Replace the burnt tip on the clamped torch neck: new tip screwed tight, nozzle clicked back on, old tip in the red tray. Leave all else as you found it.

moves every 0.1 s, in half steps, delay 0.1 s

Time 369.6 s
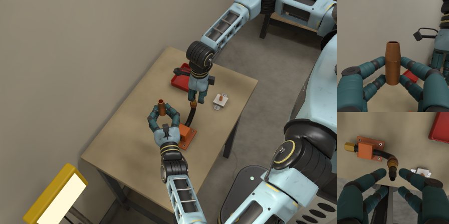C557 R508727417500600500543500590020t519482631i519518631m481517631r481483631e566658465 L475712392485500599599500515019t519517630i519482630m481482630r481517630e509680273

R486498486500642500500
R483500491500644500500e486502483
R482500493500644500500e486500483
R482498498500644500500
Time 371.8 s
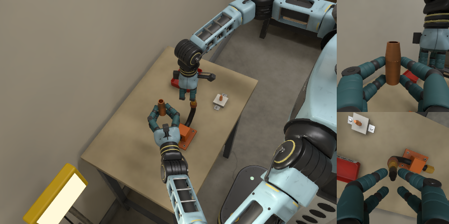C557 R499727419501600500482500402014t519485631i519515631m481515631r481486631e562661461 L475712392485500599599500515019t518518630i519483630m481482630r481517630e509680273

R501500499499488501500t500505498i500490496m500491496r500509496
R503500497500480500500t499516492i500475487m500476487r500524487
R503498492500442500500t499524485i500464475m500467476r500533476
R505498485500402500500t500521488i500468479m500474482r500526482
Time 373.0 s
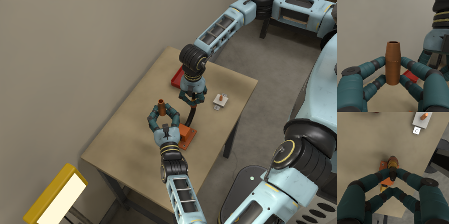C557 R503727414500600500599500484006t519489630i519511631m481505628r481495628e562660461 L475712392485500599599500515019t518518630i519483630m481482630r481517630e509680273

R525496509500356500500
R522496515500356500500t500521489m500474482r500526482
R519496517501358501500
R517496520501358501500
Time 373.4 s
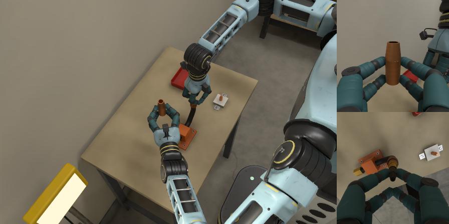C557 R506727415500600500583500555006t519489630i519511631m481505628r481495628e564658464 L475712392485500599599500515019t518518630i519483630m481482630r481517630e509680273

R511496523500356500500
R505496523500356500500
R501496524500356500500
R497498523499356501500
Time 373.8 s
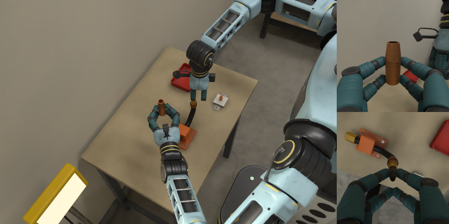C557 R508727418501600500502500600006t519489630i519511631m481505628r481495628e566658466 L475712392485500599599500515019t518518630i519483630m481482630r481517630e509680273

R491498520499356501500
R488496517499356501500
R486496514500358500500
R481496510500358500500
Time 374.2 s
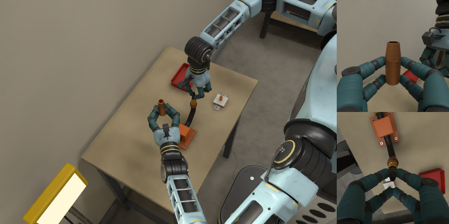C557 R507727422500600500426500567006t519489630i519511631m481505628r481495628e567658467 L475712393485500599599500515019t518518630i519483630m481482630r481517630e509680273

R482496504500356500500
R482496501499364501500
R489496500499404501500
R496496499499448501500
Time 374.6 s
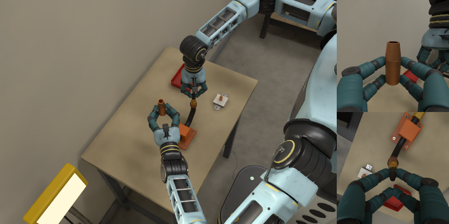C557 R503727423501600500401501489006t519489630i519511631m481505628r481495628e566658465 L475712393485500599599500515019t518518630i519483630m481482630r481517630e509680273

hold
hold
hold
hold
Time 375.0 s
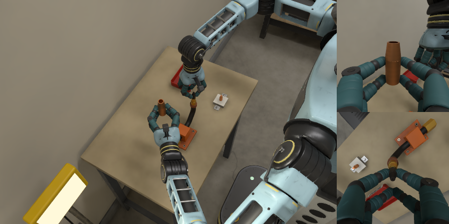C557 R502727423500600500406500467006t519489630i519511631m481505628r481495628e565658465 L475712393485500599599500515019t518518630i519483630m481482630r481517630e509680273

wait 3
R503494500
hold
hold
R506494500500502500500t500511495i500481491m500486492r500514492
R506494500500506500500t500501500i500501500m500499500r500499500
R506494500500508500500t500498500i500502500m500502500r500498500
R506496500500510500500t500496500i500504500m500504500r500496500
R504498501500512500500
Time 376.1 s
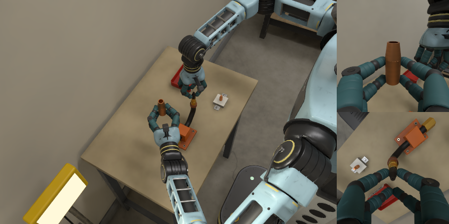C557 R502727423500600500405500470011t519487630i519514631m481507628r481492629e565658465 L475712392485500599599500515019t518518630i519483630m481482630r481517630e509680273

R507500502500520500500
R513500502500558500500i500502500m500504501r500496501e506496506
R520500500500598500500t500499501m500506502r500494502e510494510
R524498499500628500500t500499501m500507502r500494502e510496510
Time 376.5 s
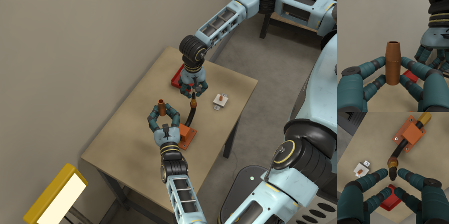C557 R503727423500600500400500491016t519484630i519516631m481510628r481490629e565658465 L475712392485500599599500515019t518518630i519483630m481482630r481517630e509680273

R524498496500640500500t500499501i500501500m500506502r500495502e510496510
R523498489500642500500t500499500r500496501
R520500486500644500500
R516498482500644500500
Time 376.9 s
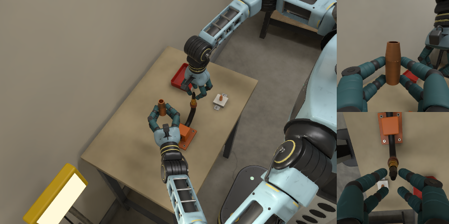C557 R507727422500600500426500567018t519483631i519517631m481516631r481484631e567657467 L475712392485500599599500515019t518518630i519483630m481482630r481517630e509680273

R512498480500644500500
R509498478500644500500
R503498477500644500500
R499500479500644500500
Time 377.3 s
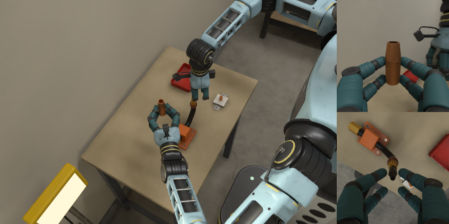C557 R508727418500600500502500600018t519483631i519517631m481517631r481483631e567657466 L475712392485500599599500515019t518518630i519483630m481482630r481517630e509680273

R495500480500644500500
R489500483500642500500
R486498486500642500500e486502483
R485498490500644500500e486498483
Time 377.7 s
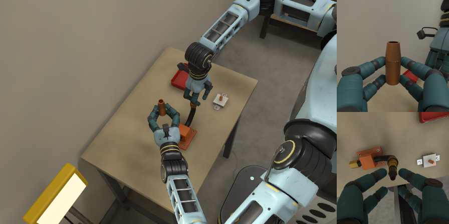C557 R506727415500600500577500564018t519483631i519517631m481517631r481483631e565659464 L475712392485500599599500515019t518518630i519483630m481482630r481517630e509680273

R482498493500644500500
R482500498500644500500
R480500502500642500500
R481498510501644501500
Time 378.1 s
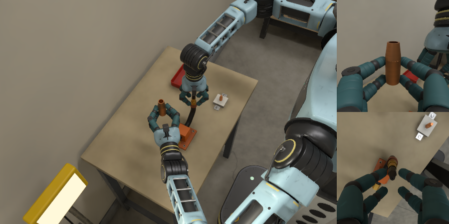C557 R503727414501600500599499484018t519483631i519517631m481517631r481483631e562659461 L475712392485500599599500515019t518518630i519483630m481482630r481517630e509679273

R483498514501644501500
R488498517500644500500
R491500520500642500500
R495500521500642500500
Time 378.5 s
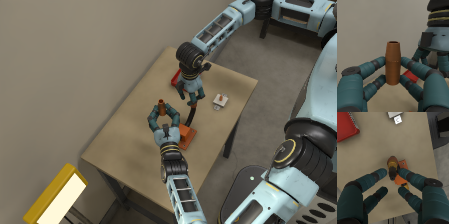C557 R500727416500600500552500415018t519483631i519517631m481517631r481483631e561660460 L475712392485500599599500515019t518518630i519483630m481482630r481517630e509679273

R498498521500636500500e501496504
R501498516500596500500
R503498509500550500500
hold
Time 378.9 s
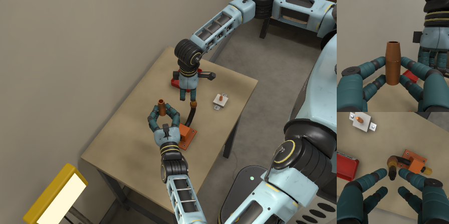C557 R499727419500600500485500401018t519483631i519517631m481517631r481483631e562659461 L475712393485500599599500515019t518518630i519483630m481482630r481517630e509680273

R504498501500504500500
hold
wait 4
R503502500
hold
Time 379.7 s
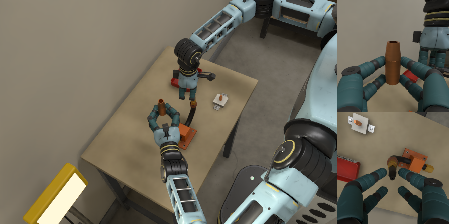C557 R499727419500600500481500402018t519483631i519517631m481517631r481483631e562659461 L475712392485500599599500515019t518518630i519483630m481482630r481517630e509680273

hold
hold
hold
R503498500500498500500t500505500i500495500m500496500r500504500
R503498500500496500500
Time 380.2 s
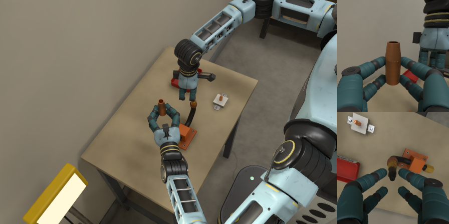C557 R499727419500600500481500402018t519483631i519517631m481517631r481483631e562659461 L475712392485500599599500515019t518518630i519483630m481482630r481517630e509680273

R503498500500494500500i500495500
R503498500500492500500t499500500i500495500m500496500r500504500
R501500499499488501500i500499500m500496500r500504500
R503500497499478501500t500505498i500492497m500494498r500506498
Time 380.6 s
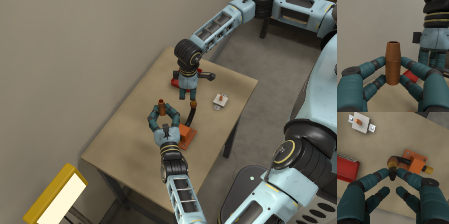C557 R499727419501600500485500401011t519486631i519513632m481512631r481487631e562659461 L475712392485500599599500515019t518518630i519483630m481482630r481517630e509680273

R503500492500442500500t500517492i500476487m500479489r500521489
R506498486501402501500t500526485i500464475m500467477r500532477
R509498480501372501500t500526485i500463474m500470478r500530478
R513496479499360501500t500524487i500464475m500473480r500527481
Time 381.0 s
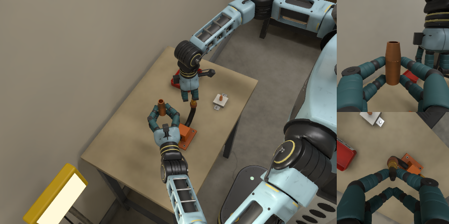C557 R499727417500600500523500403006t518489630i519511631m481505628r481495627e561659460 L475712392485500599599500515019t518518630i519483630m481482630r481517630e509680273

R519496482500356500500m500473480r500527481
R521496485500356500500t500524487
R523496489500356500500
R526496495500358500500
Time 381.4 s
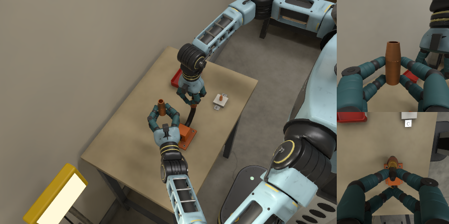C557 R501727414500600500589500454006t518489630i519511631m481505628r481495627e561659460 L475712393485500599599500515019t518518630i519483630m481482630r481517630e509680273

R527496499500358500500
R525496503500356500500
R524496507500356500500
R521496513499356501500
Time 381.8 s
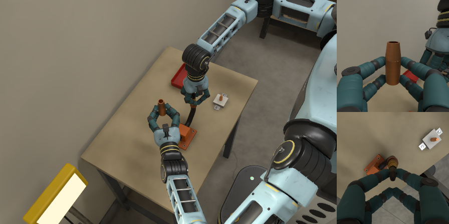C557 R505727414500600500593500536006t518489630i519511631m481505628r481495627e563659462 L475712392485500599599500515019t518518630i519483630m481482630r481517630e509680273

R520496517499356501500
R515498519500356500500
R510498521501356501500t500523488m500474482r500526482
R505496523500356500500e511492512
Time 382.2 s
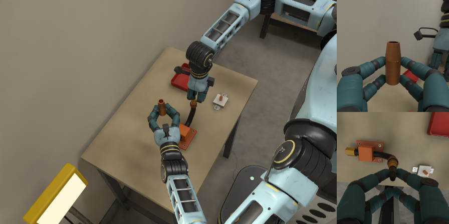C557 R508727417500600500533500594006t518489630i519511631m481505628r481495627e565658465 L475712393485500599599500515019t518518630i519483630m481482630r481517630e509680273

R500496523499356501500i499465476e510492510
R495498521500358500500i499465476e506492506 L503498500
R491498520499358501500i499465476
R488496517500356500500t501522488i499465476r500525483
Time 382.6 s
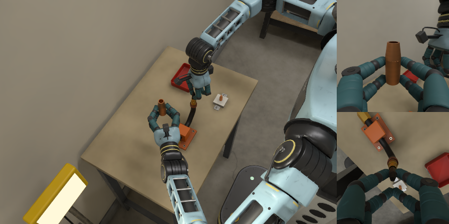C557 R507727421500600500451500587006t518489630i519511631m481505628r481495627e567657467 L475712393485500599599500515019t518518630i519483630m481482630r481517630e509680273

R484496512500356500500
R481496510500356500500
R482496504499356501500
R480498500499364501500
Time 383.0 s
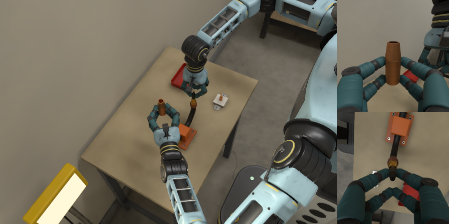C557 R504727423501600500402501520006t519489630i519511631m481505628r481495627e566657466 L475712393485500599599500515019t518518630i519483630m481482630r481517630e509680273

R487498498499404501500
hold
R501496499501482501500
hold
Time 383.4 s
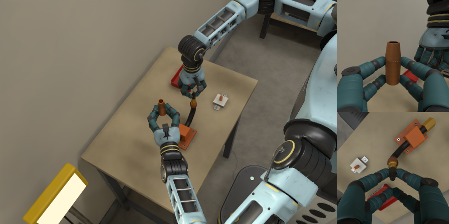C557 R502727423500600500405500468006t519489630i519511631m481505628r481495627e565658465 L475712393485500599599500515019t518518630i519483630m481482630r481517630e509680273

hold
hold
hold
R503498500497504500500t500517492i499473484m500480488r500520488
R503498500497506500500t500506498i500490496m500493497r500507497
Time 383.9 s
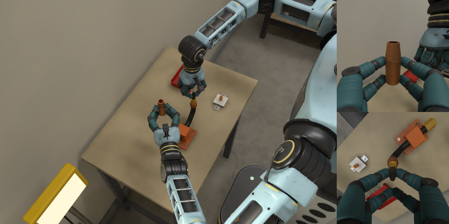C557 R502727423500600501406500467006t519489630i519511631m481505628r481495627e565658465 L475712393485500599599500515019t518518630i519483630m481482630r481517630e509680273

R506498500500508500500t500499500i500501500m500501500r500499500
R506498500500508500500t500497500i500503500m500503500r500497500
R506498500500510500500t500497500i500503500m500503500r500497500
R507498502500520500500
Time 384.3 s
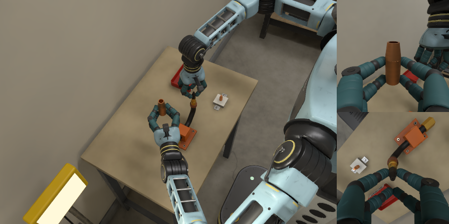C557 R502727423500600500404500471011t519487630i519513631m481507628r481493628e565658465 L475712393485500599599500515019t518518630i519483630m481482630r481517630e509680273

R513498502500558500500
R518498502500600500500t500499500i500502500m500505501r500496501
R523500498500628500500t500499500i500502500m500507502r500494502e508496509
R526500495500640500500t500498500i500502500m500507502r500493502e508496509
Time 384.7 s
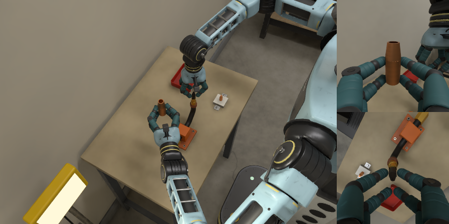C557 R503727423500600500400500500014t519485630i519515631m481509628r481491628e566658466 L475712392485500599599500515019t518518630i519483630m481482630r481517630e509680273

R524500491500642500500i500502500m500506502r500494502e507494507
R520498486500644500500
R516498482500644500500
R513498479500644500500
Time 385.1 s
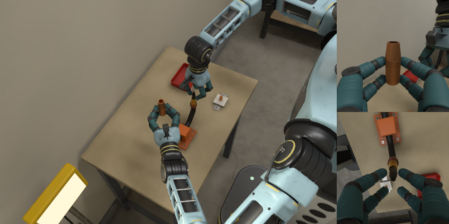C557 R507727421500600500433500574018t519483630i519517631m481516631r481484630e567657467 L475712392485500599599500515019t518518630i519483630m481482630r481517630e509680273

R509498478500644500500
R503498477500644500500
R499498479500644500500
R493500481500644500500
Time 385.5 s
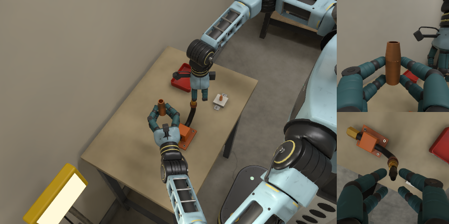C557 R508727418500600500513500599019t519483631i519518631m481517631r481483631e566657466 L475712392485500599599500515019t518518630i519483630m481482630r481517630e509680273

R489500483500642500500
R486500486500642500500
R485500490500644500500
R482498493500644500500e486500483
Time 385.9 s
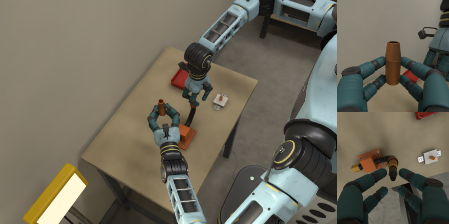C557 R506727415501600500583500556019t519483631i519518631m481517631r481483631e564659463 L475712392485500599599500515019t518518630i519483630m481482630r481517630e509680273

R480498500500644500500e489500486
R480498502501642501500e490498487
R483498508501644501500
R484498512501644501500
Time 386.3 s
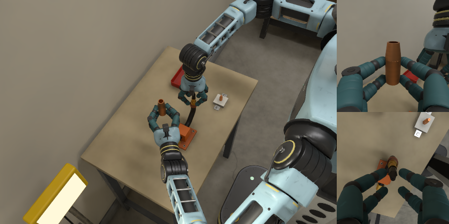C557 R502727414501600500596499474019t519483631i519518631m481517631r481483631e562659461 L475712392485500599599500515019t518518630i519483630m481482630r481517630e509680273

R488498517500644500500
R491500520500642500500
R495500521500642500500 Li499541472m499541470r499460474
R498498521500636500500
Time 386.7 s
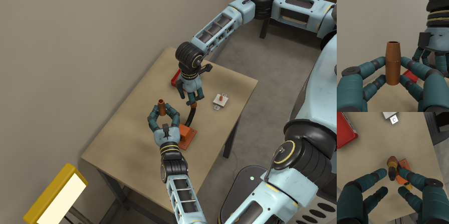C557 R500727416500600500552500415019t519483631i519518631m481517631r481483631e561659460 L475712392485500599599500515019t518518630i519483630m481482630r481517630e509680273

R501498516500596500500
R503498509500550500500
R504500504
hold
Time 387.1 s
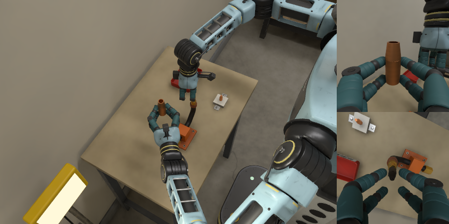C557 R499727419501600500483500402019t519483631i519518631m481517631r481483631e562660461 L475712393485500599599500515019t518518630i519483630m481482630r481518630e509680273

hold
hold
Rt500504500i500495500m500495500r500504500
R503498500500496500500
R501498499500494500500i500495500
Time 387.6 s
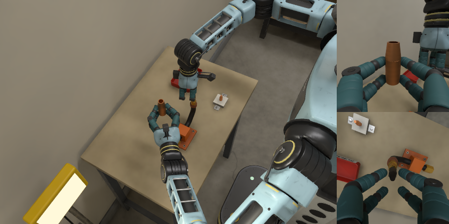C557 R499727419501600500481500402016t519484631i519516631m481516631r481484631e562660461 L475712392485500599599500515019t518518630i519483630m481482630r481518630e509680273

R501498499499492501500t500504500i500495500m500495500r500504500
R501498499499488501500t499500500i500498500m500499500r500502500
R503500497501478501500t499510496i500483492m500484493r500516493
R504500490501444501500t500520489i500469480m500470481r500529482
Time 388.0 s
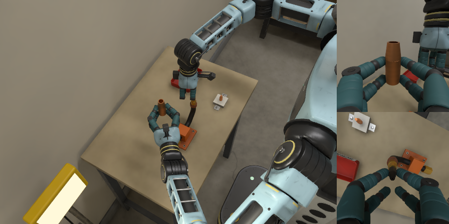C557 R499727419500600499487499401011t519486631i519513632m481511631r481488631e562660461 L475712393485500599599500515019t518518630i519483630m481482630r481518630e509680273

R506498486500406500500t500526484i500462471m500465473r500535474
R507498482500378500500t500524486i500464475m500471478r500529479
R512496480500366500500t500524486i500464474m500470477r500530478
R517496483500364500500t500525486i500462472m500469476r500531477
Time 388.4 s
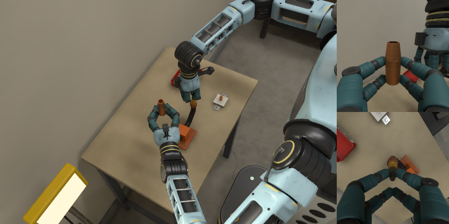C557 R499727416500600500541500409006t519489629i519511630m481504628r481495628e561660460 L475712393485500599599500515019t518518630i519483630m481482630r481518630e509680273

R520496486500362500500t500525485i500462471m500469475r500531476
R523496489500362500500
R524496493499362501500
R526496498499364501500
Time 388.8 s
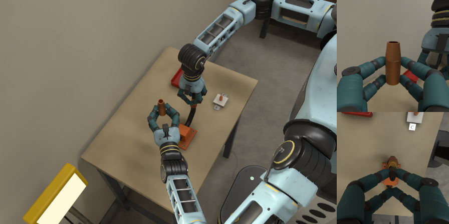C557 R502727414500600500595500468006t519489629i519510630m481504628r481495628e562659460 L475712392485500599599500515019t518518630i519483630m481482630r481518630e509680273

R524496502500364500500e507488510
R523496506500364500500
R521496510500362500500
R520496514500362500500
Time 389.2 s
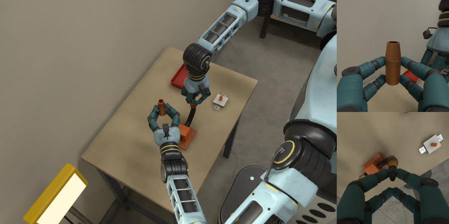C557 R506727414500600500589500547006t519489629i519511630m481504628r481495628e563658463 L475712393485500599599500515019t518518630i519483630m481482630r481518630e509680273

R517496517500362500500
R512496519499364501500
R510496521499364501500
R504496521499362501500
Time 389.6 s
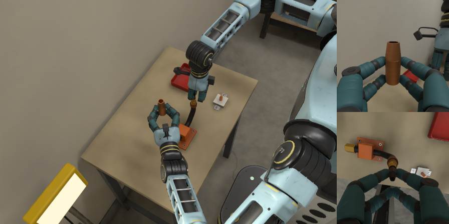C557 R508727417501600500526500596006t519489629i519511630m481504628r481495628e566658465 L475712393485500599599500515019t518518630i519483630m481482630r481518630e509680273

R501494521501362501500
R495494521501362501500 Li499540471m499541469r499460473
R493492518499362501500
R487492515499362501500e499490499
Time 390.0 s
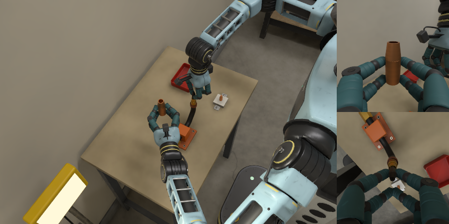C557 R507727421500600500447500585006t519489629i519511630m481504628r481495628e567658467 L475712393485500599599500515019t518518630i519483630m481482630r481518630e509680273

R487492513499370501500e496494496
R491496508501408501500e496494496
R496498504500452500500
hold
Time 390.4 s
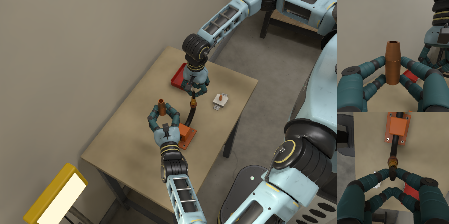C557 R505726423500600500406500533006t519489629i519511630m481504628r481495628e567657467 L475712392485500599599500515019t518518630i519483630m481482630r481518630e509680273

hold
hold
hold
R504484501
R504466504501500501500
